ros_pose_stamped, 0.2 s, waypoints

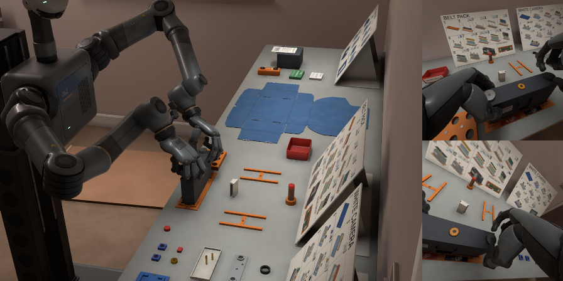R 509 -106 937, 0 0 -100, 92 -40 0, 19, tips 18 21 107, 26 70 109, 6 44 75, -13 40 66. L 516 49 918, -1 -50 -86, -100 3 -1, 34, tips 16 -19 124, 26 -70 124, 6 -69 124, -14 -43 56. Base. Camera 929 -1412 1789, -23 85 -47, 97 24 -3
right_pose: {position: {x: 0.5087, y: -0.1065, z: 0.9366}, orientation: {x: 0.836, y: 0.549, z: 0.001, w: 0.000}}
right_gripper: {position: 0.0189}
right_thumb: {thumb_x: 0.0179, thumb_y: 0.0214, thumb_z: 0.1072}
right_index: {index_x: 0.0261, index_y: 0.0700, index_z: 0.1086}
right_middle: {middle_x: 0.0056, middle_y: 0.0437, middle_z: 0.0747}
right_ring: {ring_x: -0.0131, ring_y: 0.0404, ring_z: 0.0664}
left_pose: {position: {x: 0.5159, y: 0.0489, z: 0.9178}, orientation: {x: 0.671, y: -0.694, z: 0.184, w: 0.186}}
left_gripper: {position: 0.0338}
left_thumb: {thumb_x: 0.0164, thumb_y: -0.0192, thumb_z: 0.1235}
left_index: {index_x: 0.0256, index_y: -0.0695, index_z: 0.1243}
left_middle: {middle_x: 0.0056, middle_y: -0.0695, middle_z: 0.1243}
left_ring: {ring_x: -0.0136, ring_y: -0.0430, ring_z: 0.0563}
base: {forward: 0.0000, left: 0.0000, turn_left: 0.000}

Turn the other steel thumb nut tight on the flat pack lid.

right_pose: {position: {x: 0.5101, y: -0.1059, z: 0.9372}, orientation: {x: 0.748, y: 0.664, z: 0.001, w: 0.000}}
right_gripper: {position: 0.0186}
right_thumb: {thumb_x: 0.0170, thumb_y: 0.0221, thumb_z: 0.1072}
right_index: {index_x: 0.0262, index_y: 0.0706, index_z: 0.1087}
right_middle: {middle_x: 0.0056, middle_y: 0.0437, middle_z: 0.0749}
right_ring: {ring_x: -0.0132, ring_y: 0.0404, ring_z: 0.0665}
left_pose: {position: {x: 0.5159, y: 0.0488, z: 0.9156}, orientation: {x: 0.671, y: -0.694, z: 0.183, w: 0.186}}
left_gripper: {position: 0.0189}
left_thumb: {thumb_x: 0.0188, thumb_y: -0.0513, thumb_z: 0.1144}
left_index: {index_x: 0.0246, index_y: -0.0546, index_z: 0.1203}
left_middle: {middle_x: 0.0056, middle_y: -0.0533, middle_z: 0.1182}
left_ring: {ring_x: -0.0134, ring_y: -0.0425, ring_z: 0.0566}
